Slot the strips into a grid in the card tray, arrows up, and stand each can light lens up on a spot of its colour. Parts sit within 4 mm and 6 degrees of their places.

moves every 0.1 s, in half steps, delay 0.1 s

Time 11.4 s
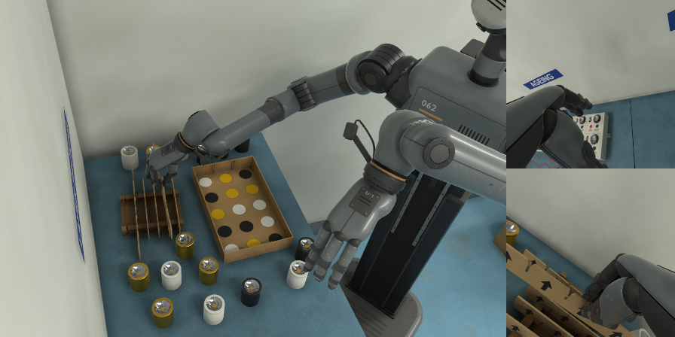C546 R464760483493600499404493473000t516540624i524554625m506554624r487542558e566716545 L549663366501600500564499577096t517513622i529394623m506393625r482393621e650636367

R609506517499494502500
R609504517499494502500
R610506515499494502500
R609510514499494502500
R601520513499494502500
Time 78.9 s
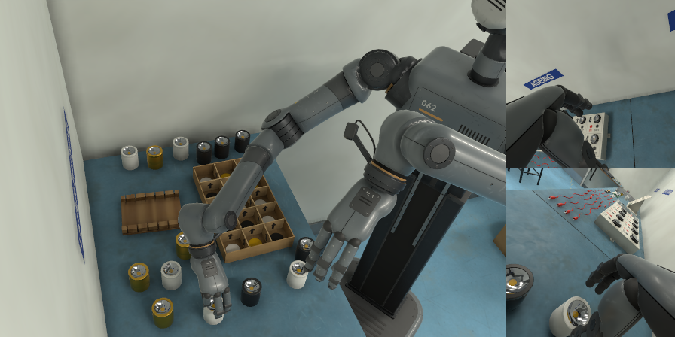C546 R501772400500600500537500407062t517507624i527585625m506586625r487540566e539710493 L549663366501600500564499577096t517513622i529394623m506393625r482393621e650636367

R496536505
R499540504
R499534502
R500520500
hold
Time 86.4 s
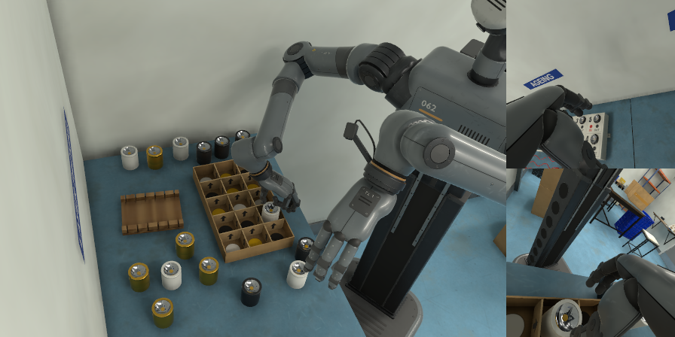C546 R546768475500600500597500475061t517507624i527585625m506586625r487540566e555697554 L549663366501600500564499577096t517513622i529394623m506393625r482393621e650636367

R561512423500524500500
R558514426498524499500
R554512431498522499500
R549510441498516499500
R536508457497510500500
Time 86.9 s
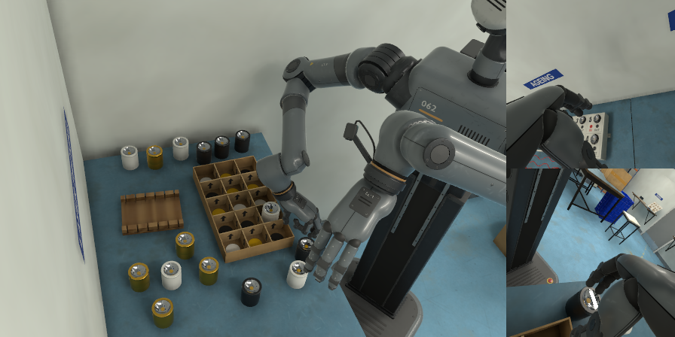C546 R561771455500600501589500455061t517508624i527586625m506586625r487540566e556708546 L549663366501600500564499577096t517513622i529394623m506393625r482393621e650636367

R520504475
R507502491
R501500498500500500500
hold
hold
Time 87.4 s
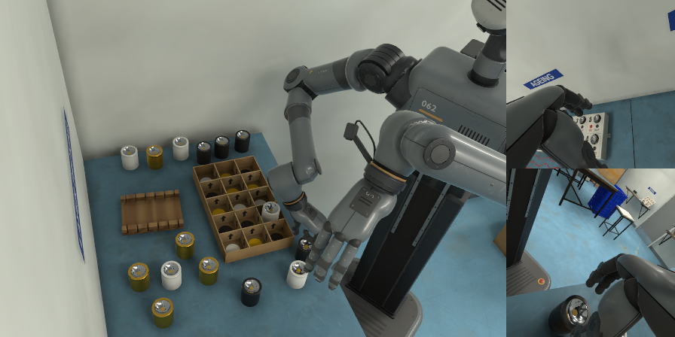C546 R565771450500600500588500453061t517508624i527586625m506586625r487540566e557710544 L549663366501600500564499577096t517513622i529394623m506393625r482393621e650636367

R500520503
R501538506
R500542503
R499536502
R500522500
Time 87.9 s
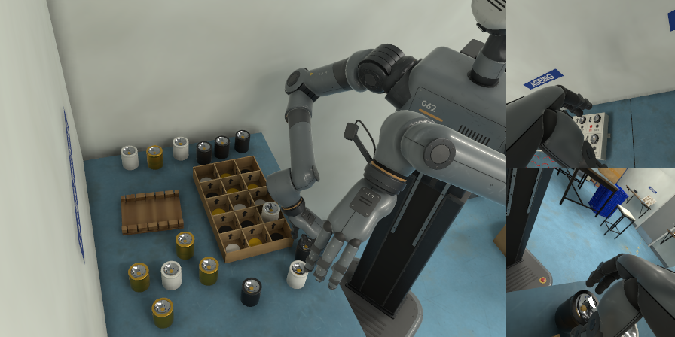C546 R565780451500600500588500453061t517508624i527586625m506586625r487540566e558712544 L549663366501600500564499577096t517513622i529394623m506393625r482393621e650636367

hold
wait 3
Rt500502500i500497500m500497500
Rt500505500i500495500m500495500
Rm500495500
Rt500504500i500495500m500495500
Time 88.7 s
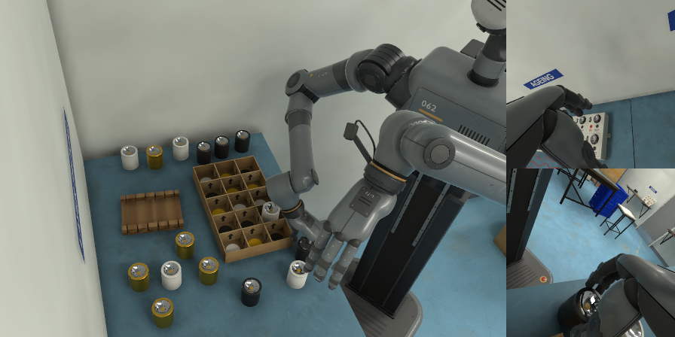C546 R565780451500600500588500453054t517511624i527581625m506582625r487540566e558712543 L549663366501600500564499577096t517513622i529394623m506393625r482393621e650636367

Rt499504500i500495500m500495500
Rt499504500i500495500m500495500
Rt500504500i500495500m500499500
Ri500499500m500498500
Rt501511498i500496499m500495498r500501498
Rt502519497i499492498m500491497r500500497
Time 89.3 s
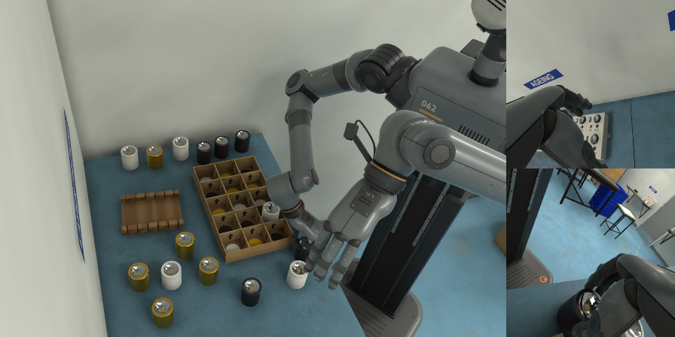C546 R565780451500600500588500453047t517514624i526577625m506578625r487540566e558712543 L549663366501600500564499577096t517513622i529394623m506393625r482393621e650636367

R500496500t502520497i499491499m500490498
R500478500t501520497i499489499m500489498r500500497
R502454501r500500497
R502424501m500489497
R496408505r500500497e489476514
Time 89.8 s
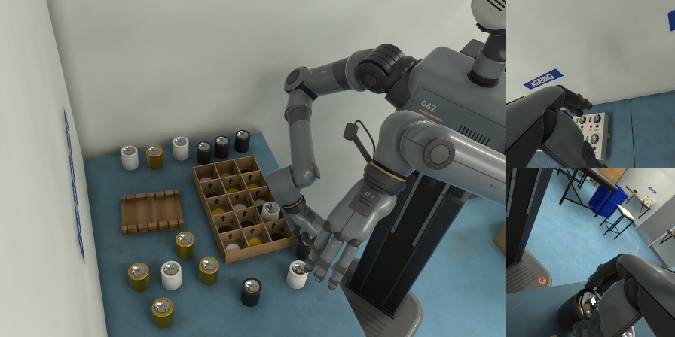C546 R565771451500600500588500453045t517515624i526576625m506577625r487540561e556709545 L549663366501600500564499577096t517513622i529394623m506393625r482393621e650636367

R472418519500498500500
R448440538500496500500
R429474551501494498500t502520496r500501498
R425504553501494498500
R440514544500496500500
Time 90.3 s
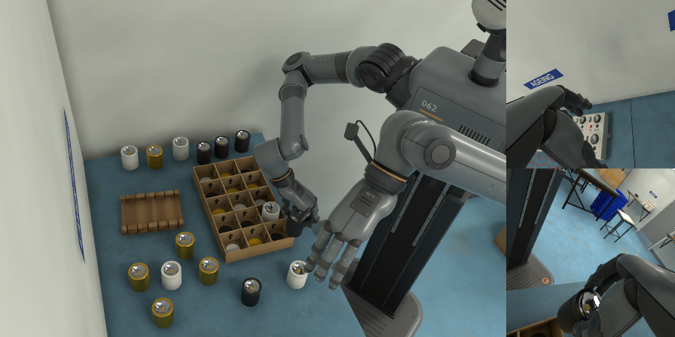C546 R551759461500600500590500456045t517515623i526576625m506577625r487541558e555700551 L549663366500600500564499577096t517513622i529394623m506393625r482393621e650636367

R459512529r500501499
R480506515502498501500
hold
hold
hold
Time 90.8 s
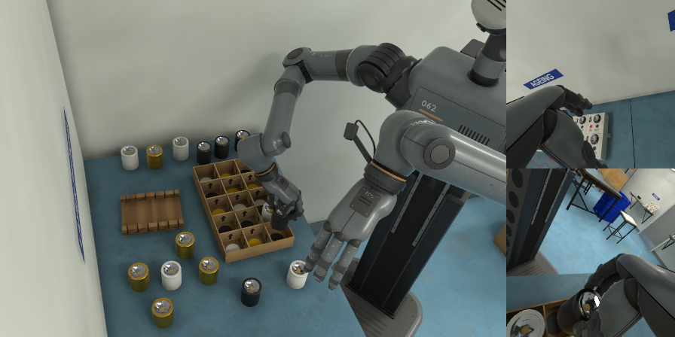C546 R546761465500600500590500457045t517515623i526576625m506577625r487542557e555699552 L549663366501600500564499577096t517513622i529394623m506393625r482393621e650636367

hold
hold
hold
R501500498
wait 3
R502524501
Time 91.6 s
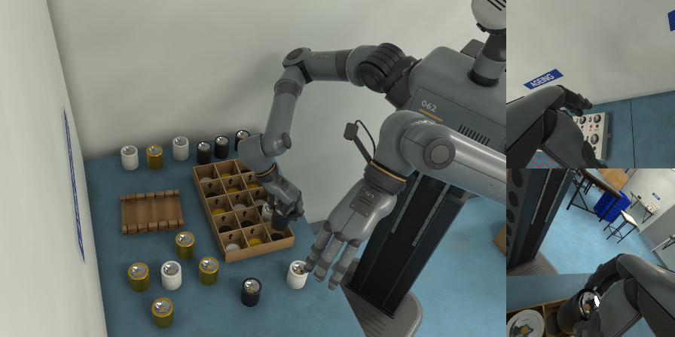C546 R546761465500600500590500457045t517515623i526576625m506577625r487542557e555699552 L549663366501600500564499577096t517513622i529394623m506393625r482393621e650636367

R503550502
R500568503
R499572502
R502560501
R500538500
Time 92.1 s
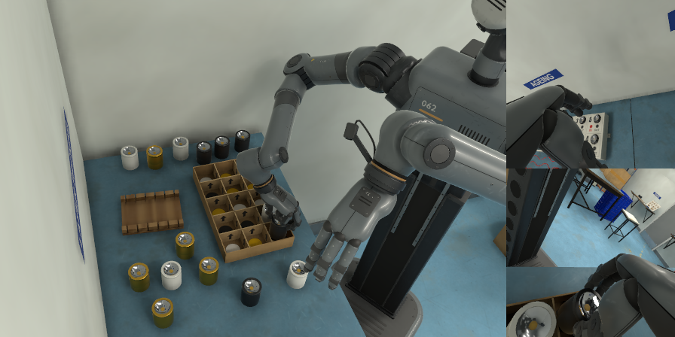C546 R546774465500600500590500457045t517515623i526576625m506577625r487542557e556704550 L549663366501600500564499577096t517513622i529394623m506393625r482393621e650636367

R500516500
hold
hold
R502500501
Rt502515498i499492499m500492498r500501500
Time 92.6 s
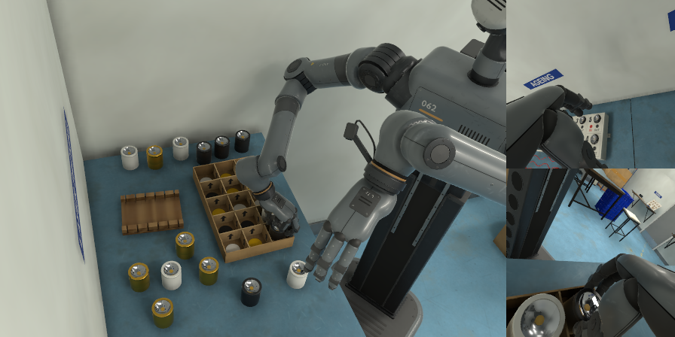C546 R546779465500600500590500457046t517514623i526576625m506577625r486543557e557706549 L549663366501600500564499577096t517513622i529394623m506393625r482393621e650636367

Rt501505500i500497500m500497500r500501500
Rt500499500i500501500m500501500r500499500
Rt500499500i500501500r500499500
Rt500499500i500502500m500502500
Rt500498500i500503500m500503500
Rt500495500i501507500m500506500r500500501
Rt500494500i501508500m500507500r500499505
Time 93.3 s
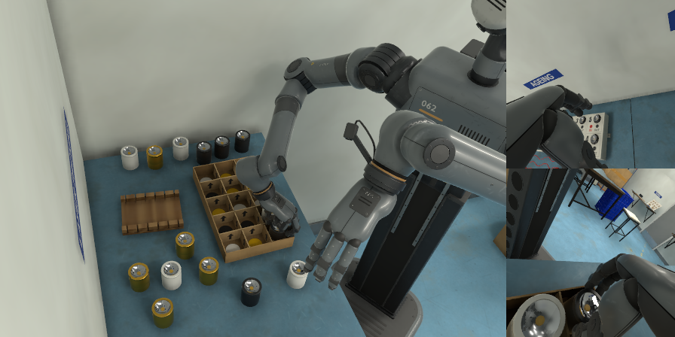C546 R546779465500600500590500457052t517511624i526579625m506580625r487542557e557706549 L549663366501600500564499577096t517513622i529394623m506393625r482393621e650636367

Rt500496500r500498506
Rt500499500i500502500r500498506
R500496500r500500505
R500482500
R502464497
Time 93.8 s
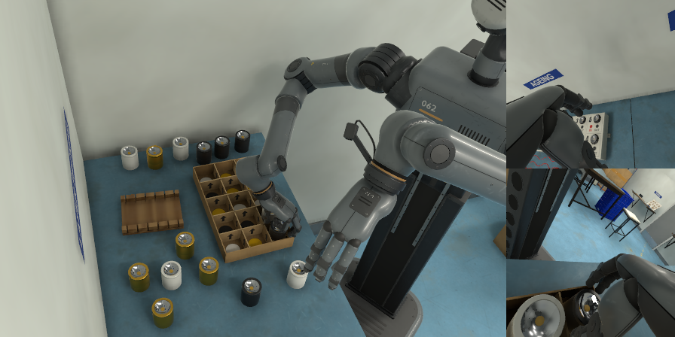C546 R546779465500600500590500457062t517507624i527586625m506586625r487540565e557705549 L549663366501600500564499577096t517513622i529394623m506393625r482393621e650636367

R505448484500506500500r500500501
R512442466500512500500
R520460442500520500500
R527488420500528500500
R532506408498530499500
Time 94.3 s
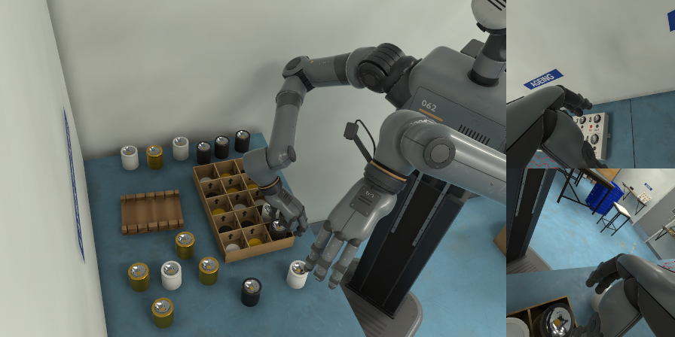C546 R550768453500600500583501444062t517507624i527586625m506586625r487540566e555707546 L549663366501600500564499577096t517513622i529394623m506393625r482393621e650636367

R530510409498530499500e510550452
R530512417498530499500
R528512425500526500500
R523510442499518502500
R514506460
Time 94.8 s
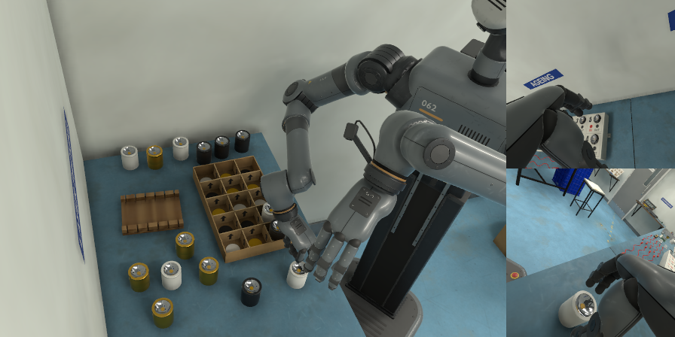C546 R558770432500600501567500426062t517507624i527586625m506586625r487540566e557718534 L549663366501600500564499577096t517513622i529394623m506393625r482393621e650636367

R506504482
R502502494
hold
hold
R500520503500502500500
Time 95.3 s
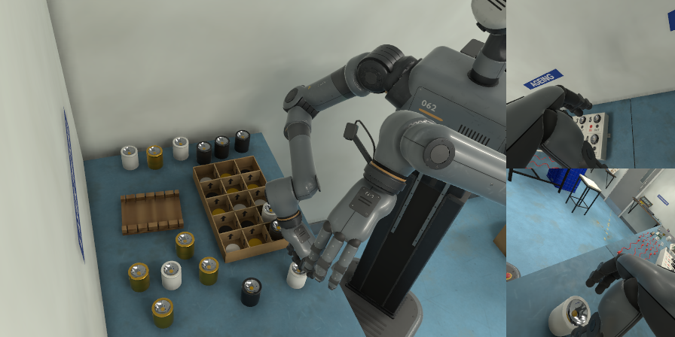C546 R558771430500600500567500426062t517507624i527586625m506586625r487540566e557719532 L549663366501600500564499577096t517513622i529394623m506393625r482393621e650636367

R499538504
R500544503
R500536500
R500522500
hold
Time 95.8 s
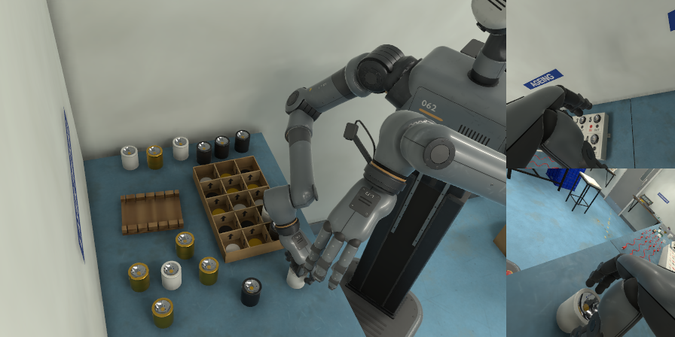C546 R558780430500600500566500425062t517507624i527586625m506586625r487540566e559720531 L549663366501600500564499577096t517513622i529394623m506393625r482393621e650636367

hold
hold
Rt500505500i500497500m500495500
hold
Rt500505500i500496500m500495500
Rt500504500i500496500m500495500
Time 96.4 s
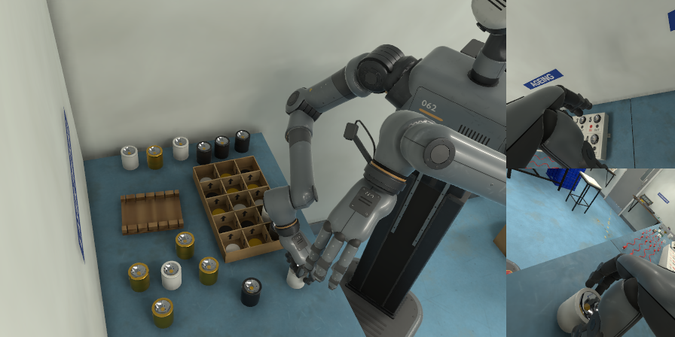C546 R558780430500600500566500425054t517512624i527583625m506581625r487540566e559720531 L549663366501600500564499577096t517513622i529394623m506393625r482393621e650636367

Rt500504500i500496500m500495500
Rt500504500i500495500m500495500
Rt500499500i500495500m500500499
Ri499494500
Rt500503499i500498499m500497499
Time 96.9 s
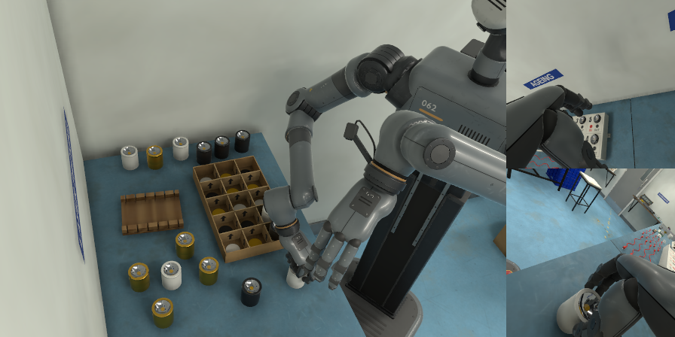C546 R558780430500600500566500425049t517513624i526578625m506579625r487540566e559720531 L549663366501600500564499577096t517513622i529394623m506393625r482393621e650636367

Rt501513499i500496499m500493499r500500498
Rt502521497i500493498m500490498r500500497
Rt502522497i499491499
R500490500i499490499m500489498r500500497
R500470500r500500497
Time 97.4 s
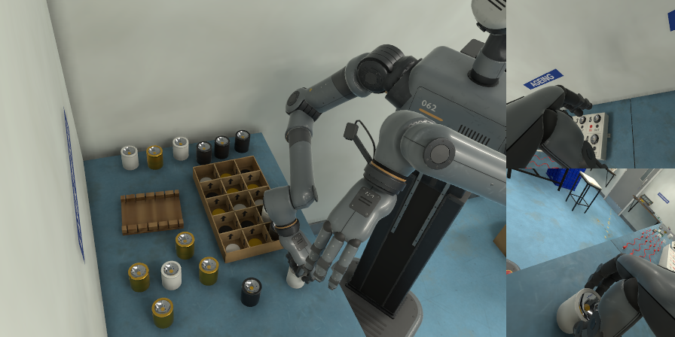C546 R558780430500600500566500425045t517515623i526577625m506577624r487540563e559720532 L549663366501600500564499577096t517513622i529394623m506393625r482393621e650636367

R500446500t501520497
R500424500r500500497
R491414505
R475414513e483480512
R453438524501504498500r500501498
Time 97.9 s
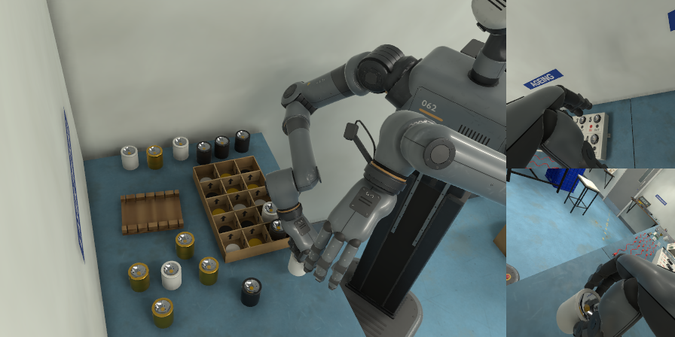C546 R556760432499600500566500425045t516515624i526576625m506577625r487540559e554716534 L549663366501600500564499577096t517513622i529394623m506393625r482393621e650636367

R430468537501506498500
R414492545500508500500
R410504546500508500500r500501499
R410510546500508500500
R411512545500508500500
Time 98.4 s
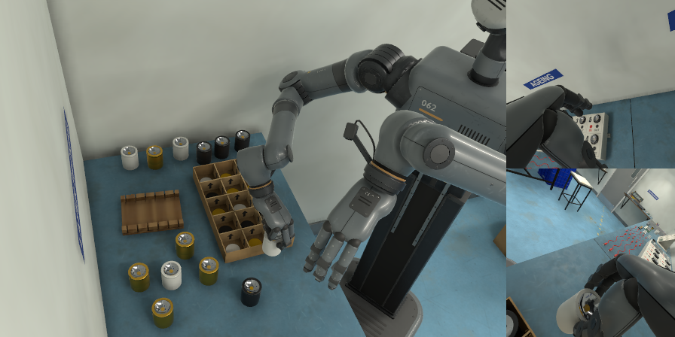C546 R534757443500600500561500421045t516515624i526576625m506577625r487542557e553710540 L549663366501600500564499577096t517513622i529394623m506393625r482393621e650636367

R415512543500506500500
R419510541502506501500
R433506534502506501500
R452504526
R473504515
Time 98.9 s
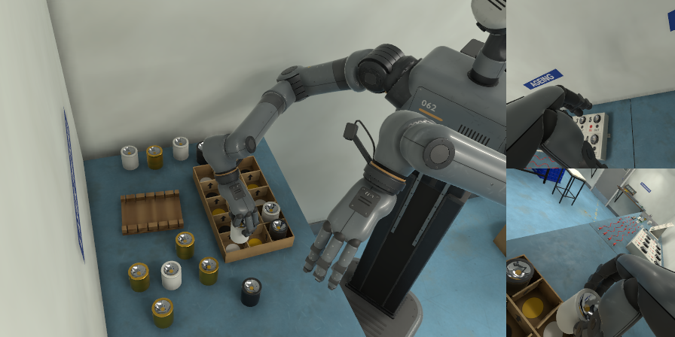C546 R515760452500600500557500418045t516515624i526576625m506577625r487542557e550707541 L549663366501600500564499577096t517513622i529394623m506393625r482393621e650636367

R489500507
R499498502
hold
hold
R500526500
R502552501
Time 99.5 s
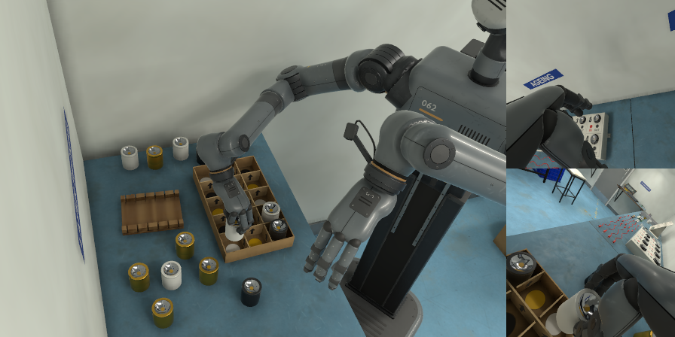C546 R513761453500600500557500418045t516515624i526576625m506577625r487542557e550707540 L549663366501600500564499577096t517513622i529394623m506393625r482393621e650636367

R503570500
R501574498
R503560500
R502538501
R500516500
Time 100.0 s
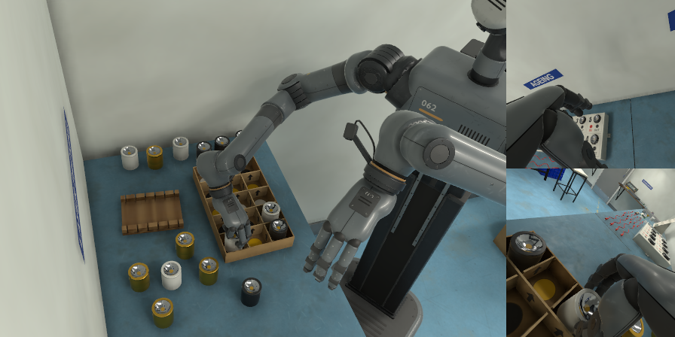C546 R513777453500600500557500418045t516515624i526576625m506577625r487542557e552712537 L549663366501600500564499577096t517513622i529394623m506393625r482393621e650636367

hold
R502500501
hold
R500500500t502516498i500493499m500492498
Rt501505500i500498500m500497500
Rt500499500i500501500m500501500
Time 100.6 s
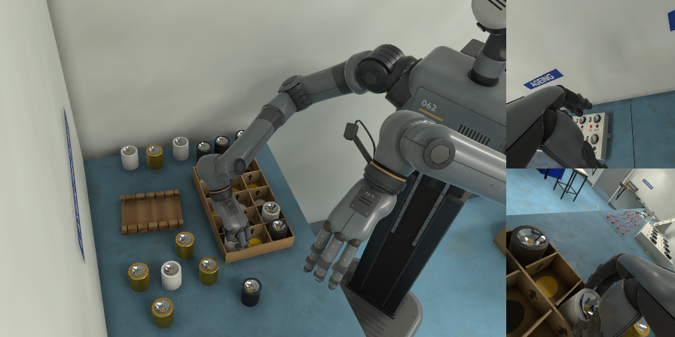C546 R513779453500600500557500418047t517513624i526577625m506577625r487542557e553712536 L549663366501600500564499577096t517513622i529394623m506393625r482393621e650636367

Rt500499500i500501500
Rt500499500i500502500m500502500
Rt500498500i500502500m500502500
Rt500495500i501506500m500506500r500499501
Rt500494500i501508500m500507500r500499505
R500500500t500496500i501506500r500498506
Rr500499506
R500496500r500500505
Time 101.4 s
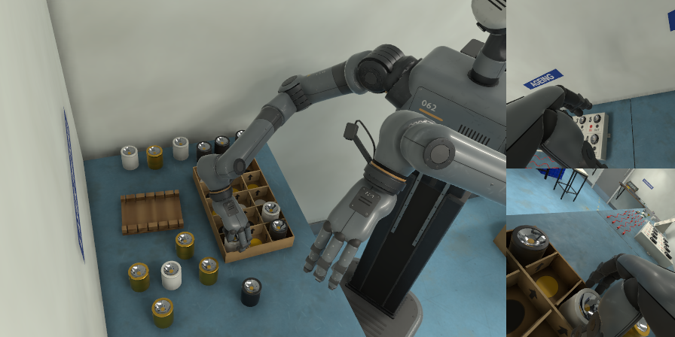C546 R513779453500600500557500418062t516507624i527585625m506585625r487541561e552712536 L549663366501600500564499577096t517513622i529394623m506393625r482393621e650636367

R500480500
R502462497r500500502
R508446481500504500500t501501500
R514444460500508500500r500500501
R520464432500512500500
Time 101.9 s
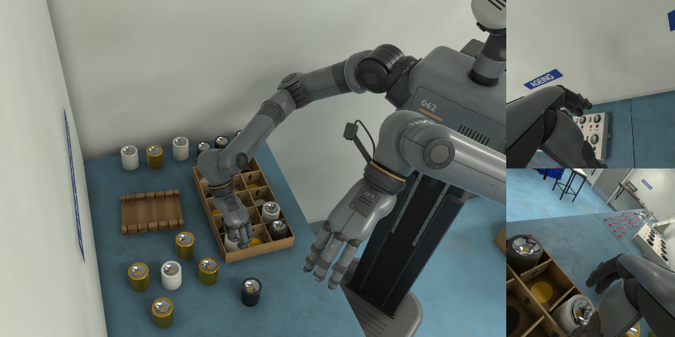C546 R514770450500600500555500417062t517507624i527586625m506586625r487540566e551711537 L549663366501600500564499577096t517513622i529394623m506393625r482393621e650636367

R528490413500514500500
R530506404500516500500
R530512404500516500500
R529514408498516499500
R527512420497516500500
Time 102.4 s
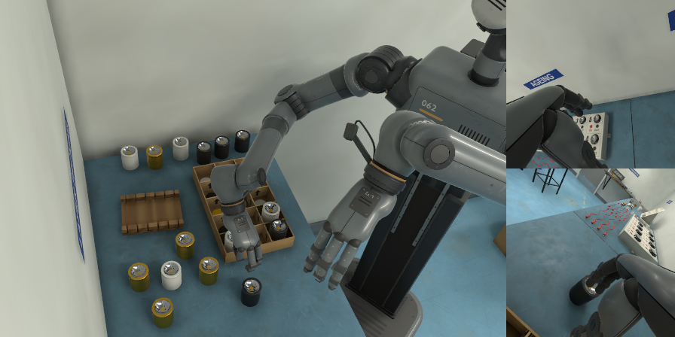C546 R521769427500600501543501410062t517507624i527586625m506586625r487541567e549717523 L549663366501600500564499577096t517513622i529394623m506393625r482393621e650636367

R523508439499510502500
R515506458
R506504479500502500500
R502502494
hold
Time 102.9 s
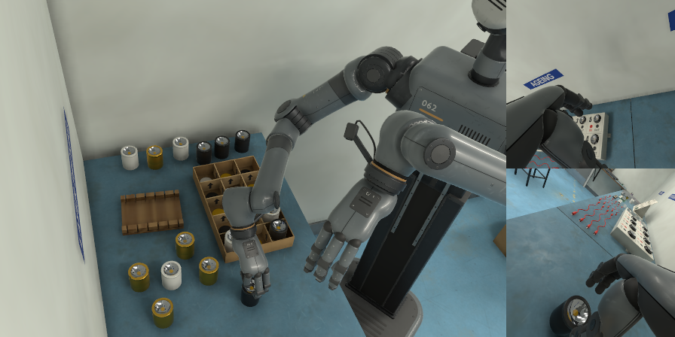C546 R525771415500600501537501407062t517508624i527586625m506586625r487541567e550719516 L549663366501600500564499577096t517513622i529394623m506393625r482393621e650636367

hold
hold
hold
R499518502
R499538502
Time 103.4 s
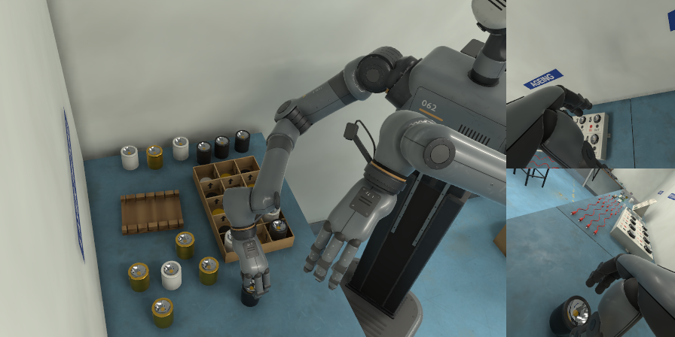C546 R525773415500600500537500407062t517508624i527586625m506586625r487541567e550720516 L549663366501600500564499577096t517513622i529394623m506393625r482393621e650636367

R502542501
R500536500
R500522500
hold
hold
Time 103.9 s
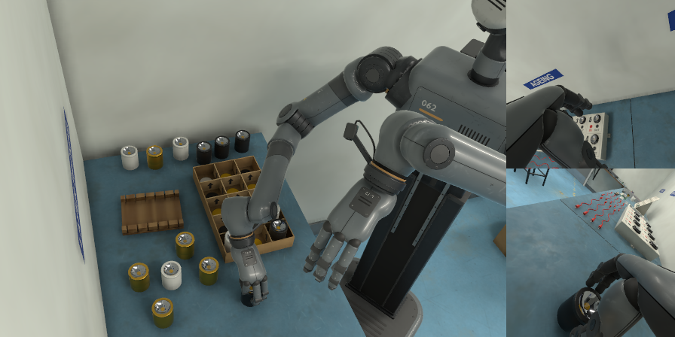C546 R525780415500600500537500407062t517508624i527586625m506586625r487541567e552721515 L549663366501600500564499577096t517513622i529394623m506393625r482393621e650636367

Rt500502500i500499500m500497500
Rt500505500i500496500m500495500
Rm500495500
Rt500504500i500496500m500495500
Rt500504500i500496500m500495500
Rt500504500i500495500m500495500
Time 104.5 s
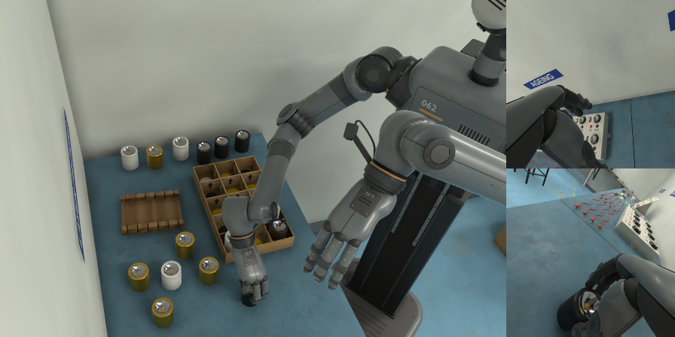C546 R525780415500600500537500407051t517513624i527581625m506579625r487541567e552721515 L549663366501600500564499577096t517513622i529394623m506393625r482393621e650636367

Rt500504500i500495500m500494500
Rt500499500i500495500m500500499
Rt500503499i500498499m500498499
Rt500512498i500496499m500495498r500500498
Rt501520497i499493499m500491498r500500497
Rt501521497i499491499m500490498
R500496500i499490499m500489498r500500497
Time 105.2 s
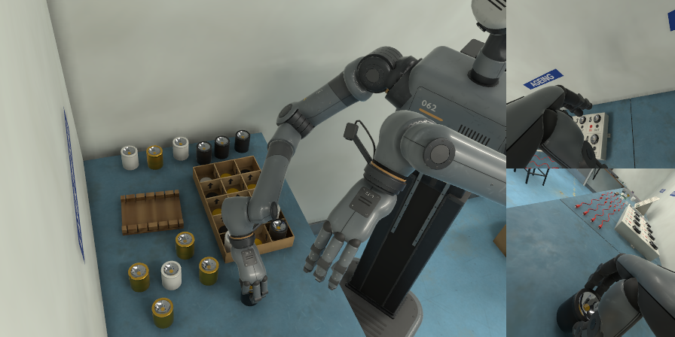C546 R525780415500600500537500407046t517515623i526577625m506577624r487541565e552721515 L549663366501600500564499577096t517513622i529394623m506393625r482393621e650636367

R500476500r500500497e502502504
R500452500
R502424501i499490498m500489497r500500497
R499406507
R500412533
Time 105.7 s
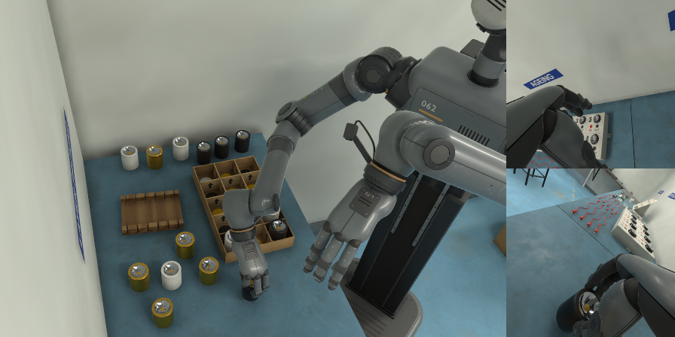C546 R525768415500600500537500407045t517515623i526577625m506577625r487541560e549719517 L549663366501600500564499577096t517513622i529394623m506393625r482393621e650636367

R499432566t502520497r500501497
R498464593498502499500
R496490606
R495506613501502498500
R496510612r500501499
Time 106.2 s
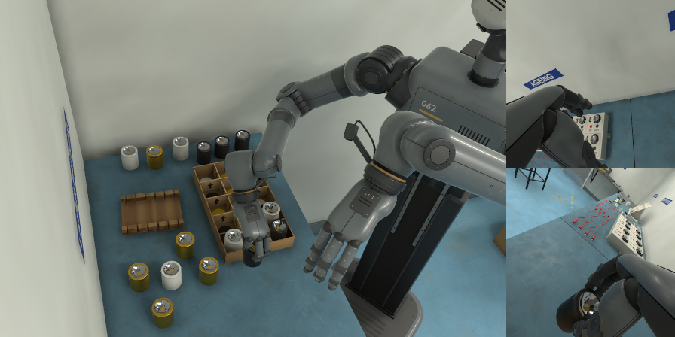C546 R525756436500600499536499407045t517515623i526577624m506577624r487542557e555713539 L549663366501600500564499577096t517513622i529394623m506393625r482393621e650636367

R498512610500502500500
R496512609e558478569
R496512609503502500500e558480559
R498512600503502500500e552478551
R498510580
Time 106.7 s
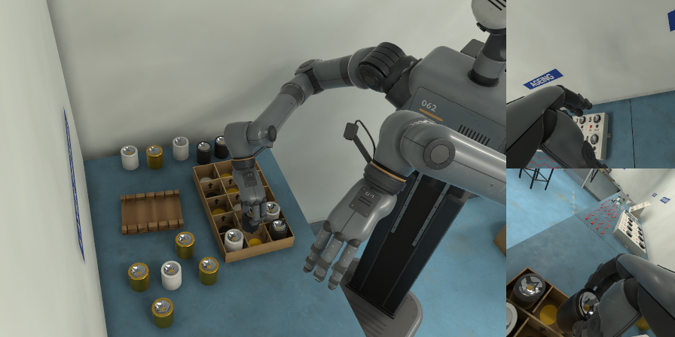C546 R524759466500600500534500406045t517515623i526577624m506577624r486543556e570706557 L549663366501600500564499577096t517513622i529394623m506393625r482393621e650636367

R498506552
R497502526
R499500507
hold
hold
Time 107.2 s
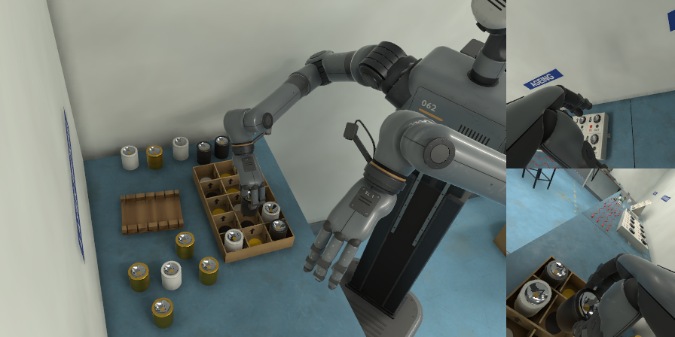C546 R523760475500600500534500406045t517515623i526577624m506577624r486543556e573705560 L549663366501600500564499577096t517513622i529394623m506393625r482393621e650636367

R501524498
R502552497
R502570497
R501574498
R500558500
